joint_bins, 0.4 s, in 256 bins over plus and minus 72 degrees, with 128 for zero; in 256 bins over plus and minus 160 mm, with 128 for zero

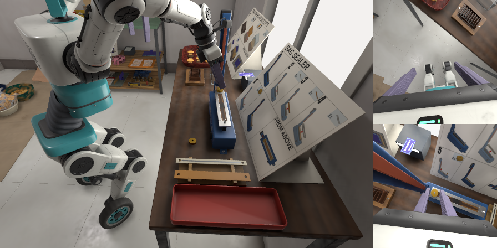R joints -2 133 -3 113 -70 56 56, 444 -454 123, 34 -20 -92, -51 -86 0, 33. L joints 127 13 -92 90 -54 97 -102, 373 6 210, 0 0 -100, 0 -100 0, 128. Torso joints 213. Base. Camera -115 -870 504, 51 55 -66, 74 -67 1

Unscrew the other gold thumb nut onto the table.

128 126 127 129 126 126 126 66 128 128 128 128 128 128 128 255 128 128 128 128
